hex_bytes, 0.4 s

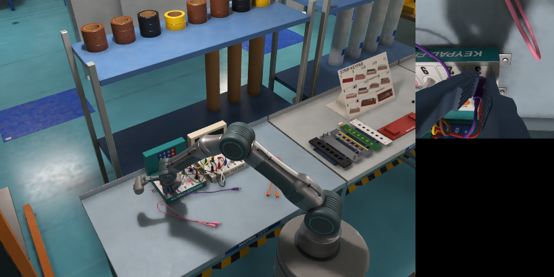R -234 1289 1221, -14 91 38, -97 -5 -23, 10. Base. Camera 1347, -2 63 78, 100 3 0

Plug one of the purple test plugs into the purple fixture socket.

7B28157BB8358F7814B84800800800
